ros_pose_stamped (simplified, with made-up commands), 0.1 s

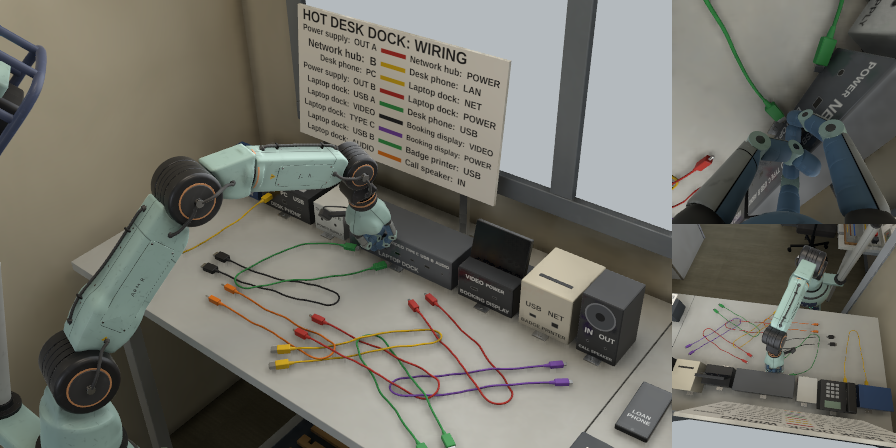R 626 -162 47, 24 1 -97, 97 0 24, 20, tips 0 29 102, 12 5 148, 2 11 141. Base. Camera -504 -1129 1179, 59 56 -58, 65 -75 -7
pose: {position: {x: 0.6257, y: -0.1620, z: 0.0466}, orientation: {x: 0.701, y: 0.703, z: 0.090, w: 0.082}}
gripper: {position: 0.0197}
thumb: {thumb_x: 0.0000, thumb_y: 0.0285, thumb_z: 0.1022}
index: {index_x: 0.0121, index_y: 0.0055, index_z: 0.1479}
middle: {middle_x: 0.0022, middle_y: 0.0115, middle_z: 0.1410}
base: {forward: 0.0000, left: 0.0000, turn_left: 0.000}

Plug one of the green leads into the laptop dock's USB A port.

pose: {position: {x: 0.6258, y: -0.1621, z: 0.0467}, orientation: {x: 0.701, y: 0.703, z: 0.090, w: 0.082}}
gripper: {position: 0.0299}
thumb: {thumb_x: 0.0000, thumb_y: 0.0284, thumb_z: 0.1017}
index: {index_x: 0.0231, index_y: 0.0135, index_z: 0.1469}
middle: {middle_x: -0.0118, middle_y: 0.0195, middle_z: 0.1430}
